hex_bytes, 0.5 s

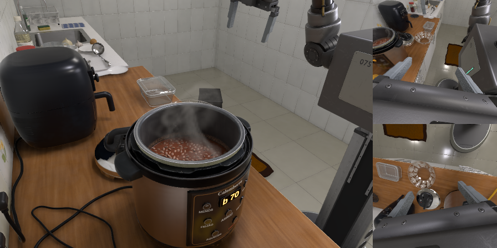R 180 173 788, -9 98 16, 73 18 -66, 110. L 525 164 490, -54 51 67, 82 15 54, 110. Camera 585, 1 53 85, 100 -2 0

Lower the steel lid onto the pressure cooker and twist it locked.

5DE63B898A2283D40F000800800800800800800000
